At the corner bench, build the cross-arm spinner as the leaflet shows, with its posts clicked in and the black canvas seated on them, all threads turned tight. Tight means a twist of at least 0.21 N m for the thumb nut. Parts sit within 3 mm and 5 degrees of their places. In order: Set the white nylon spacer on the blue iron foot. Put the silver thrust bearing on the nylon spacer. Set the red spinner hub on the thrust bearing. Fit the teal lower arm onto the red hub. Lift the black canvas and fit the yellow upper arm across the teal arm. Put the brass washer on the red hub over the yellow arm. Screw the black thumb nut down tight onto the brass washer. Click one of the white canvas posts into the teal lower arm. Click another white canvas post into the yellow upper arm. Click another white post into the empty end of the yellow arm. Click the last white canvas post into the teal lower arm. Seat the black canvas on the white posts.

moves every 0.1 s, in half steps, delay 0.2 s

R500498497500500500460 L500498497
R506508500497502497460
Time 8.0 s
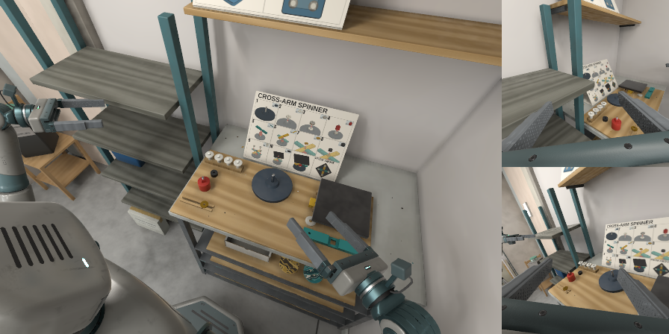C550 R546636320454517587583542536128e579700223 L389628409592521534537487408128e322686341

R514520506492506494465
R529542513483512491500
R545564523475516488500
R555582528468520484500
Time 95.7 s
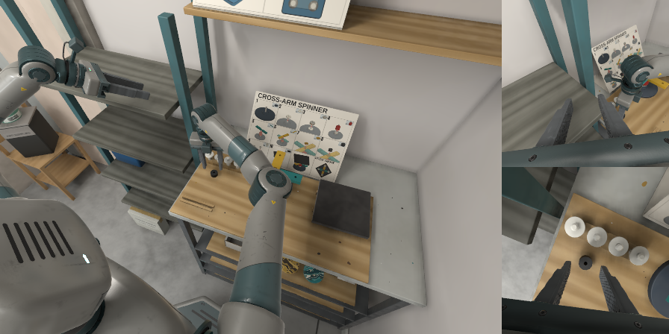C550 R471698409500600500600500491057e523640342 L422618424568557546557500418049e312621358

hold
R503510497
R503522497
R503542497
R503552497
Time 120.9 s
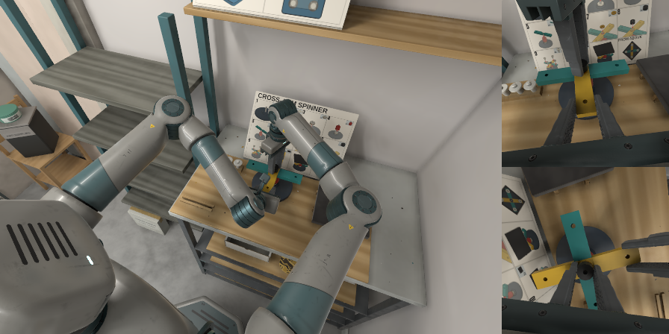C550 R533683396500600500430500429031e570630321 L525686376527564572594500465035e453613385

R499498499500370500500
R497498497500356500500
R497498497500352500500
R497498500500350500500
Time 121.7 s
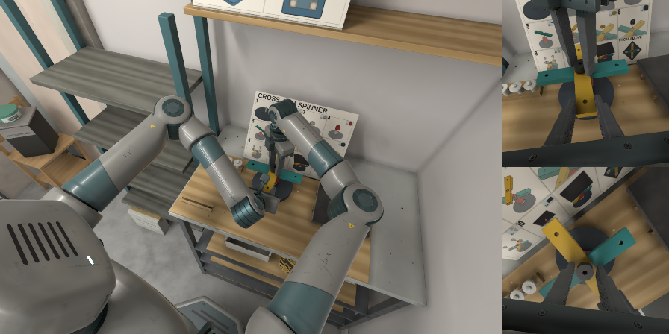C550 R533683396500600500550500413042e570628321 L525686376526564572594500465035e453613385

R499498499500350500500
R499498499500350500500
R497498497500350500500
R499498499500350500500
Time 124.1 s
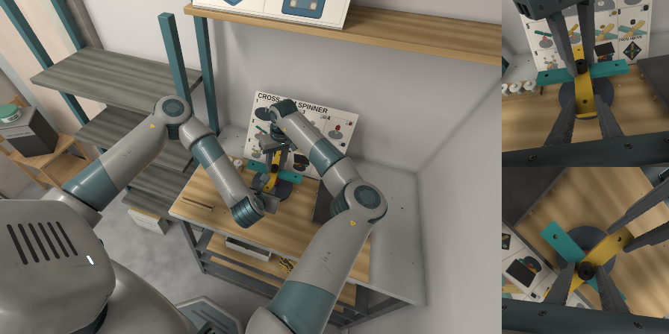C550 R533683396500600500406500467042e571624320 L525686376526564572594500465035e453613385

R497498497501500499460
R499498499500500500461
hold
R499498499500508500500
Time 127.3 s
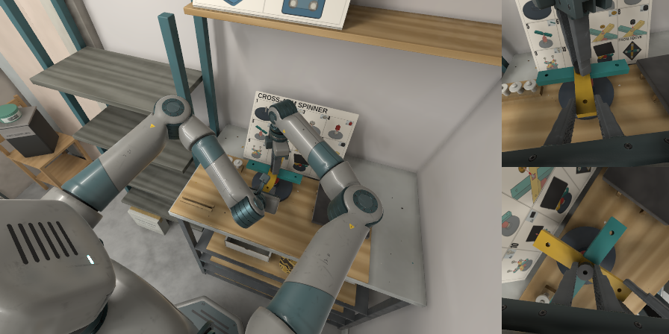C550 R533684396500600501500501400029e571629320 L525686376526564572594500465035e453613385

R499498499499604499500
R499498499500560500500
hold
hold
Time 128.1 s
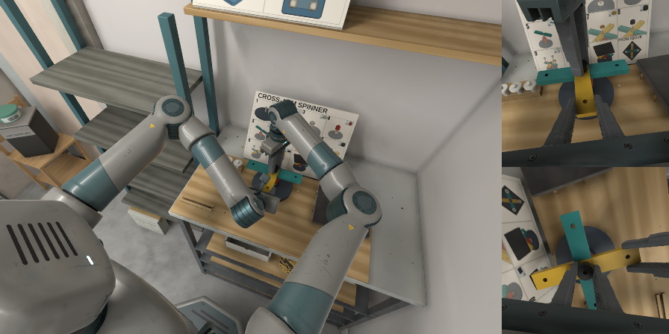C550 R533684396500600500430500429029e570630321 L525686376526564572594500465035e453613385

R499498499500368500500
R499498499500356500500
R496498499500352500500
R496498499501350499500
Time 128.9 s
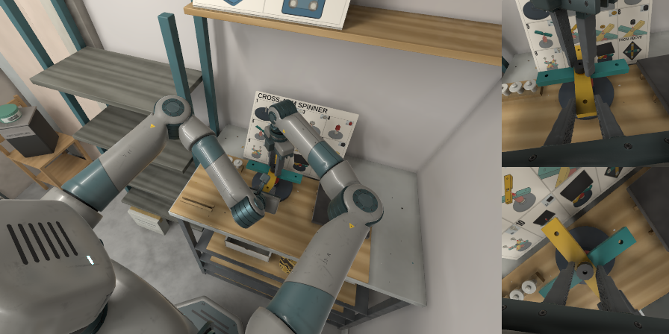C550 R533684396500600500551500414042e571628321 L525686376526564572594500465035e453613385

R499498499500350500500
R499498499500350500500
R499498499500350500500
R499498499500350500500
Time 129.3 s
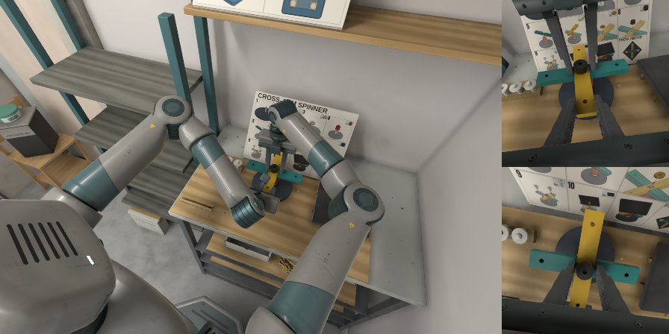C550 R533684396500600500598500479042e571627321 L525686376526564572594500465035e453613385

R499498499500348500500
R499498499500348500500
R497498497500348500500
R497498497500350500500
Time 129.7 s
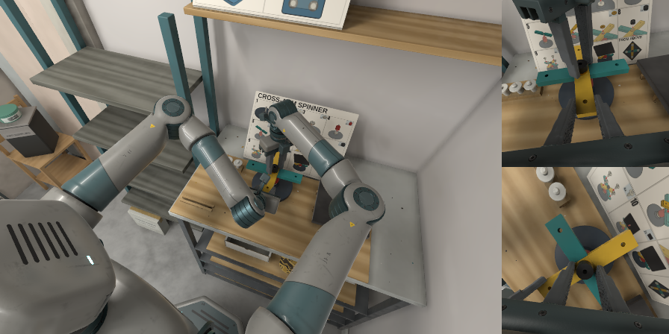C550 R533684396500600500581500558042e571626320 L525686376526564572594500465035e453613385

R499496499500350500500
R499496499500350500500
R499498499500350500500
R499498499500350500500
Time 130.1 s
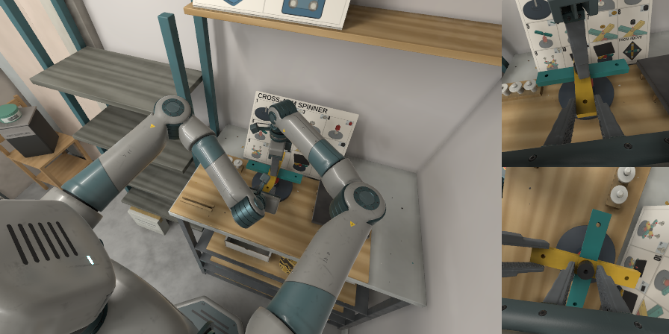C550 R533684396500600500511500599042e571625320 L525686376526564572594500465035e453613385

R499498499500350500500
R499498499500350500500
R496498499500348500500
R496498499500348500500
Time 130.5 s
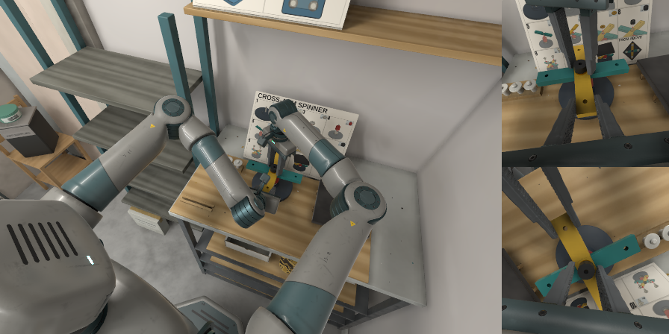C550 R533684396500600500434500575042e571625320 L525686376526564572594500465035e453613385

R496498499500348500500
R499498499501358499500
R499498499501396499500
hold
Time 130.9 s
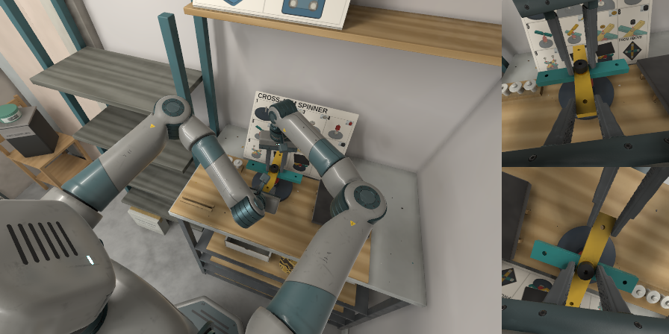C550 R533684396500600500400500502042e571624320 L525686376526564572594500465035e453613385

R499498499500476500500
hold
hold
R497498497500500500460
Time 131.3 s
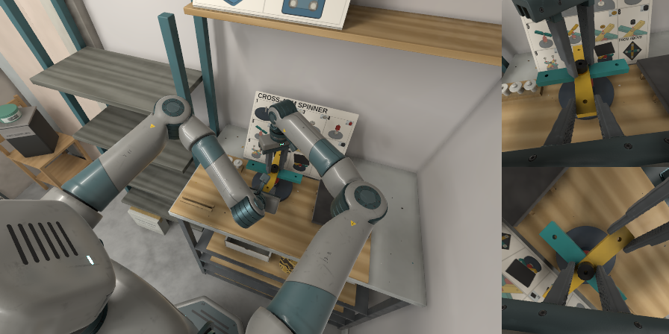C550 R533684396500600500406500467042e571624320 L525686376526564572594500465035e453613385

R497498497500500500460
R499498499500500500460
R499498499500500500490
R499498499500508500490
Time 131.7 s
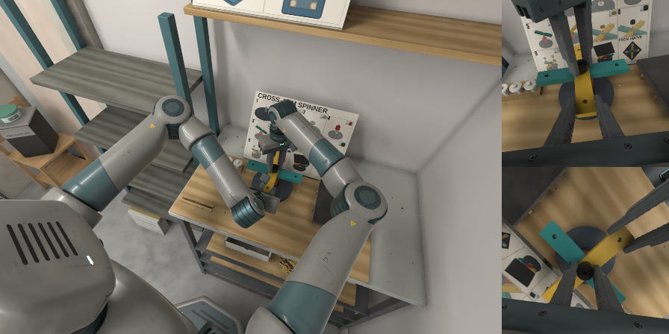C550 R533684396500600500406500466031e571624320 L525686376526564572594500465035e453613385

R499498499500546500490
R499498499500590500500
R499498499500626500500
R499498499500642500500
R500500500500648500500
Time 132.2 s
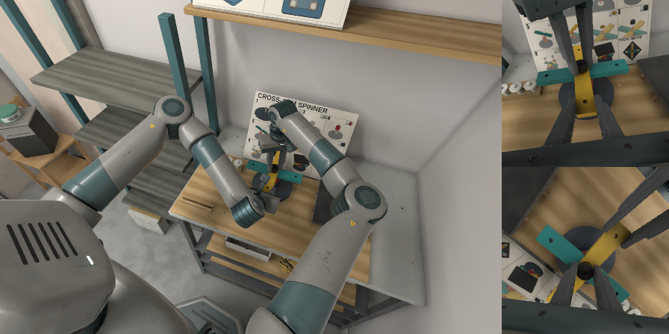C550 R533684396500600500401500485031e571624320 L525686376526564572594500465035e453613385

R500500500500648500500
R500500500500650500500
R500500500500650500500
R500500500501650499500
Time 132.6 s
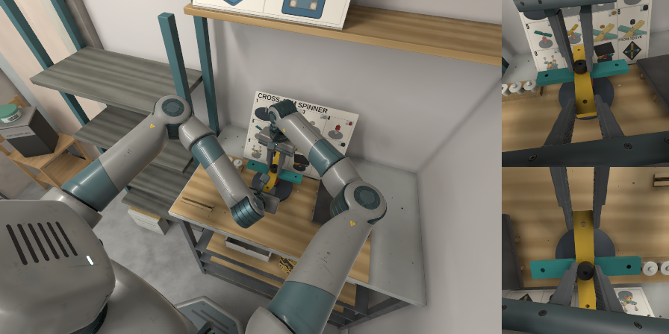C550 R533684396500600500420500560031e571625320 L525686376526564572594500465035e453613385

R501500499501648499500
R501500499501648499500
R501500499501650499500
R501500499501650499500
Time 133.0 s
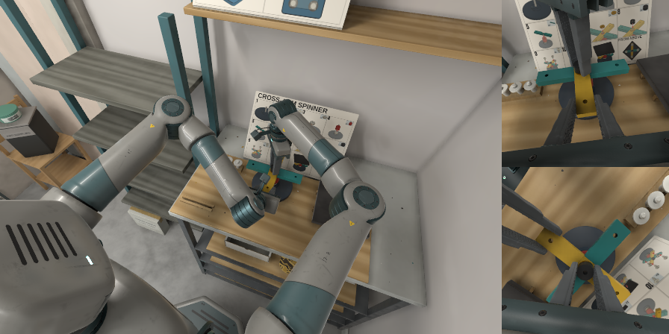C550 R533684396500600500490500599031e571625321 L525686376526564572594500465035e453613385

R501500499501650499500
R500500497501650499500
R500500497501650499500
R500500497500650500500 L499498499
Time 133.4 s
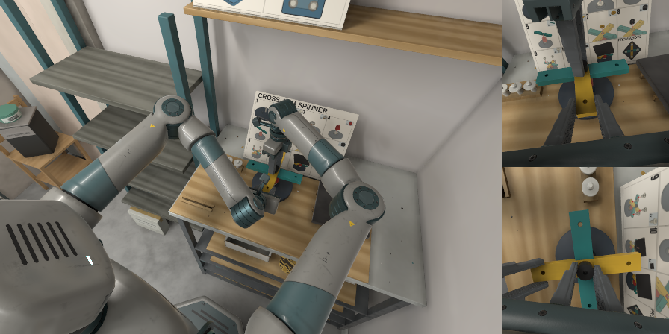C550 R533684396500600500566500575031e571626321 L525686376527564572594500465035e453613385

R500500497500644500500
R499498499500606500500
R499498499499562499490
R499498499499526499490
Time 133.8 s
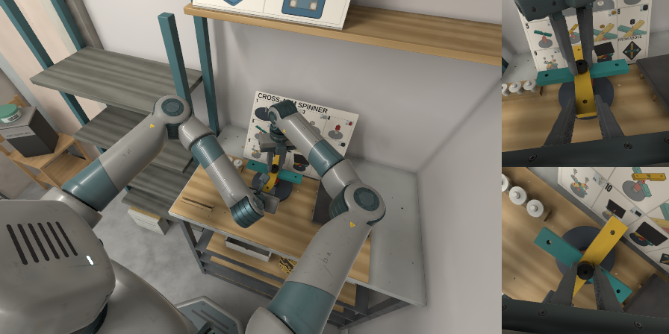C550 R533684396500600500600500504029e571626320 L525686376527565572594500465035e453613385

R499498499500510500490
hold
hold
hold
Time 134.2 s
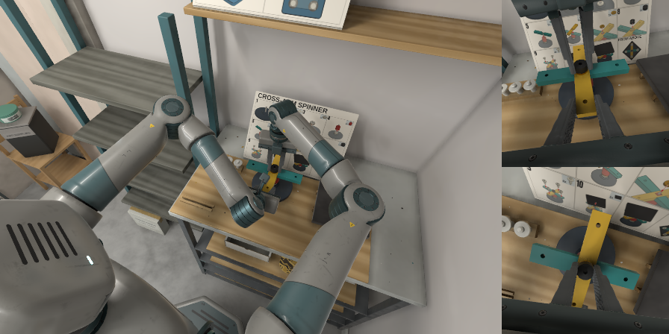C550 R533684396500600500598500479029e571626320 L525686376527565571594500465035e453613385

hold
hold
R499498499500536500500
R499498499501570499500
R499498499500598500500e493514507
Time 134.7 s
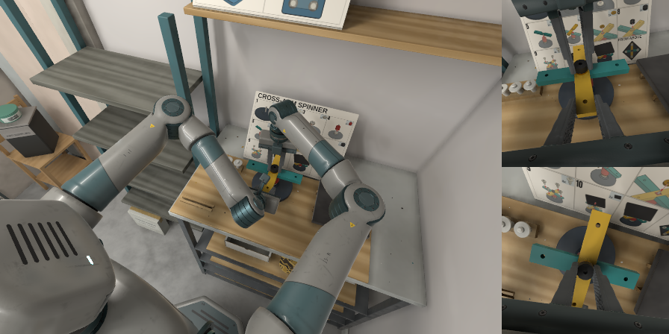C550 R533684396500600500598500478029e571626320 L525686376527564572594500465035e453613385

R499498499500608500500
R499498499500610500500
R499498499500608500500
R499498499499580499500
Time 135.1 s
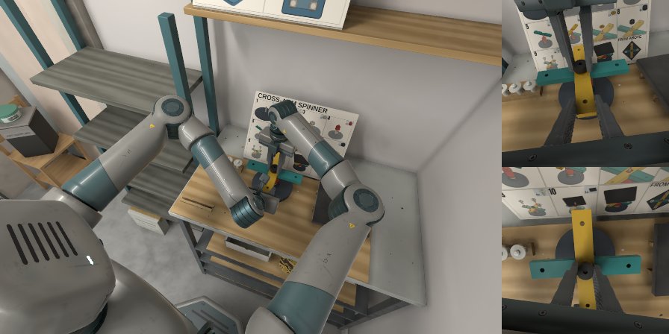C550 R533684396500600500581500441029e571628320 L525686376527564572594500465035e453613385

hold
hold
R499498499500512500500
hold
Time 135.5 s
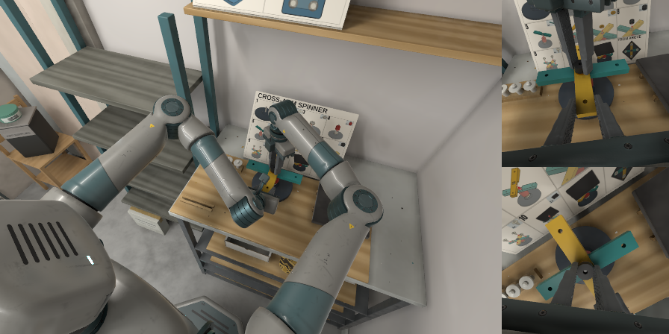C550 R533684396500600500547500412029e571628321 L525686376527564571593500464035e453613385

hold
hold
R499498499500506500517 L499498499500498500516
hold
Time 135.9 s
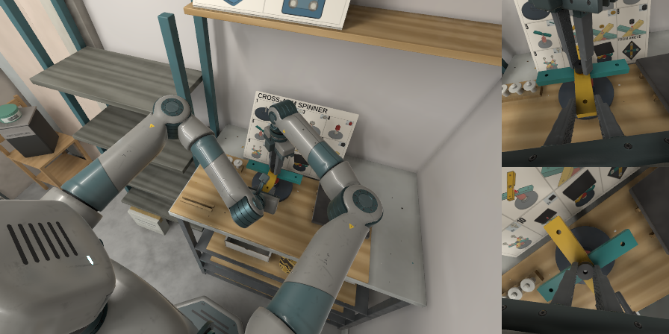C550 R533684396500600500544500410029e571629321 L525686376527564572593500464035e453613385

hold
L499498499
R499492499 L499490499
R499480499 L499476499
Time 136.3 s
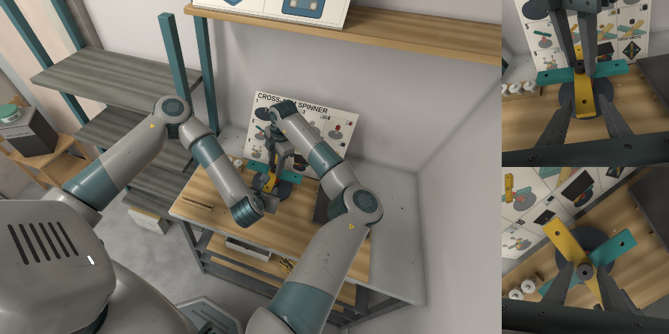C550 R533684396500600500542500409046e571629321 L525686376527564572594500465051e453613385

R499470499 L491462506501502499480
R497462497 L480454517501506499500
R496468499501480499500 L464460538501514499500
R496478499501442499500 L445470559501522499500
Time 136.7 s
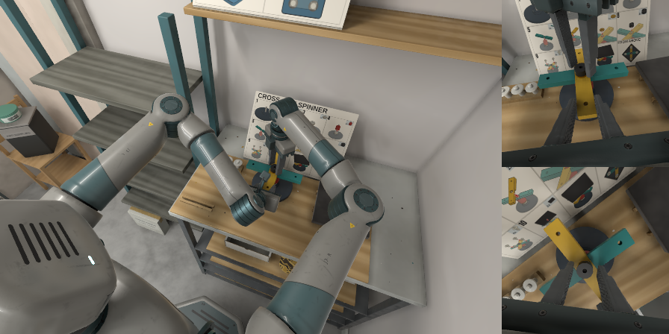C550 R533681396500600500542500409046e570627321 L525683377527564572593500464035e452611385

R494486497500406497500 L427476582504528499494e349474560
R496494499499386499500 L415488599504532499500e319480561
R497498500499384499500 L416502595500534500500e308490552
R500500500500416500500 L440502567500526500500
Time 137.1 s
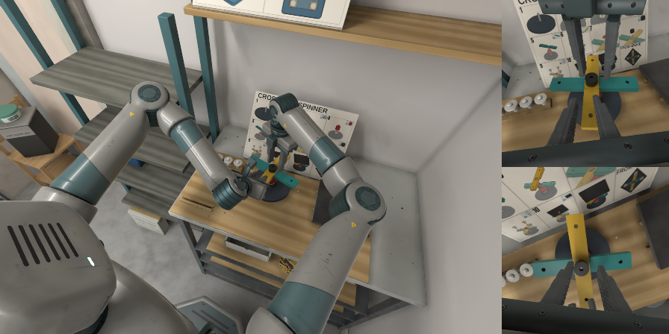C550 R533678396500600501569500427046e570625321 L517679386536564568588500453030e437607392

R500500497500452500500 L466498533
hold
R501498496 L499498499500500500503
hold
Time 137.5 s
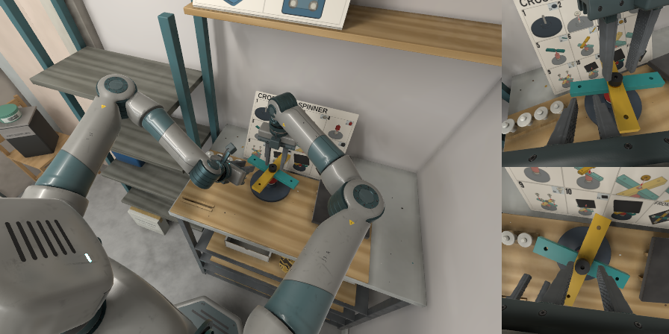C550 R533678396500600500593500464046e570624321 L508679397545564563581500441030e413605398

hold
hold
R499480499 L490500507500504500500
R500464494503498500500 L481504518500510500500
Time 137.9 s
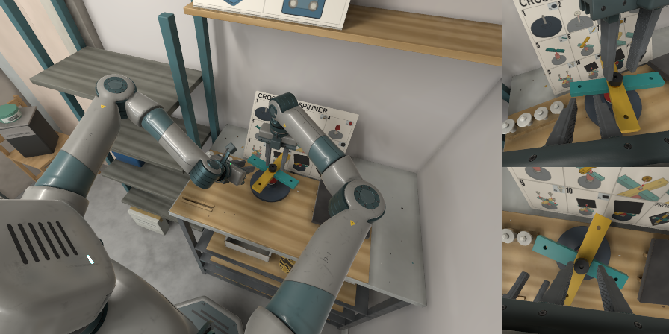C550 R533678396500600500594500465046e570624321 L508679397545564563581500442033e412606398

R507446485510494499500 L461512540501518499500
R513442471520490497500 L445518559501526499500e368516508
R523450455530484496500 L434522570501530499500e346516502
R529462444538480496500 L432520571501532499500e347512492
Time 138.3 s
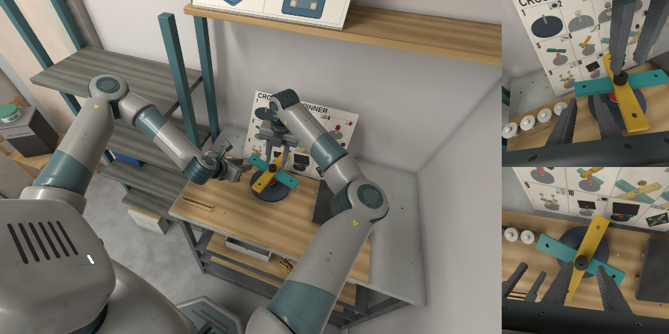C550 R533673395501600503594500466046e571622320 L504681401549563560578500437033e406606399

R532476438541476496500 L442516558500528500500e369516488
R532480435544476496500 L458512543500520500500e405522489
R532480435544476496500 L476506524500512500500e441520493
R532480435544476496500
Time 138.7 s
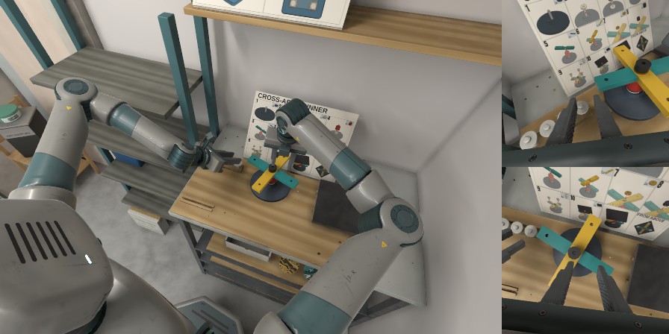C550 R539667386502596526598504479046e588622303 L493684412559563551566500425033e378609398

R532480435544476496500
R531480434544476496500
R531478434544476496500
R529476433544474496500
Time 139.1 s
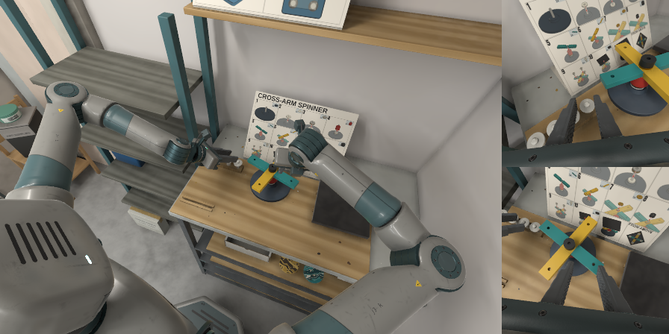C550 R544664376499587549600505493046e600627283 L492685414560563549564500423033e375611398

R529476433544474496500
R528476434544476496500
R524478441538478496500
R518482449533482496500
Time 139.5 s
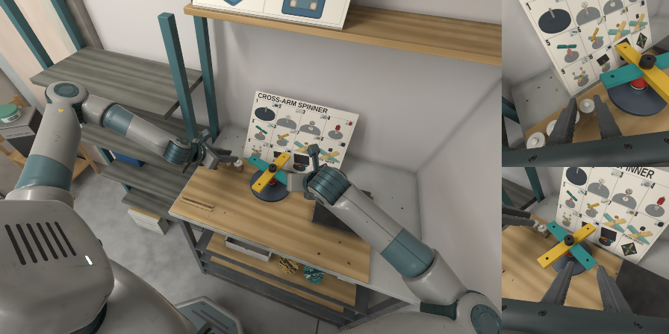C550 R548661367493574566600503507046e607631265 L492685414560563549564500423033e375611398

R512486466521488499500
R505492482
hold
hold
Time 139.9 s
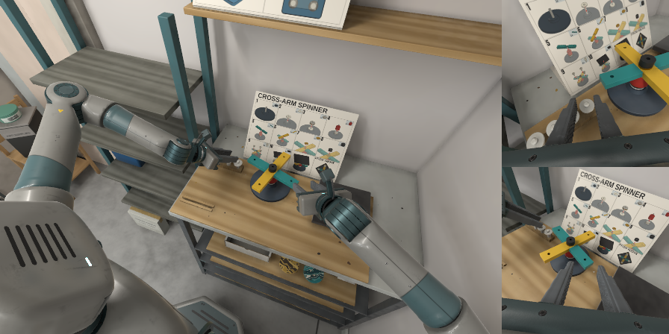C550 R552658360488562577599500516046e610635243 L492685414560563550564500423033e375611398

hold
hold
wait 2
R497500500
hold
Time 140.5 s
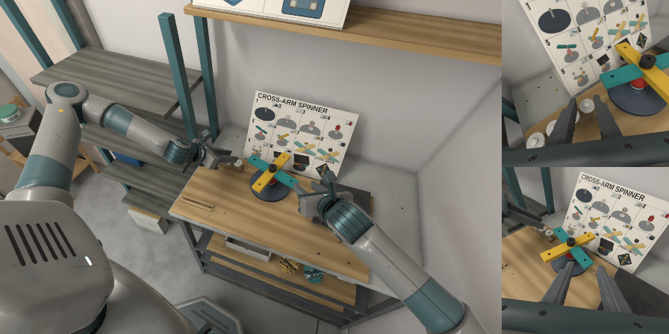C550 R552658359487562578599500516046e610635241 L492685414560563550564500423033e375611398

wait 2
L504504504
L513514510
L524526519
R497498500 L529534525
